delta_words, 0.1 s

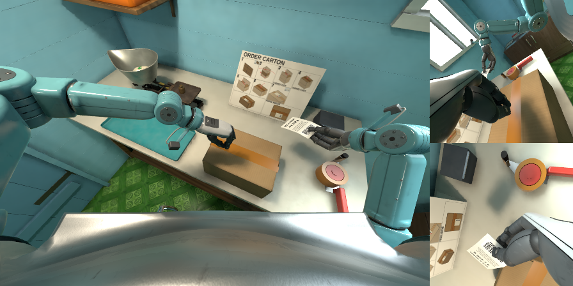R 352 420 310, -53 35 78, 35 92 -17, 0, tips 16 42 123, 21 51 124, 7 51 125. L 36 424 253, 26 96 0, -96 26 0, 0, tips 15 -41 124, 21 -51 126, 4 -50 125. Base. Head 0 58. Camera 660, 0 85 52, 100 0 0

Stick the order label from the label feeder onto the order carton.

R left 54 up 3 near 15 tipnear 5 ccw 16 tipright 3t502522490i498485493m498488493 L right 0t500497499i500502499m500500500 B500500500 E500500
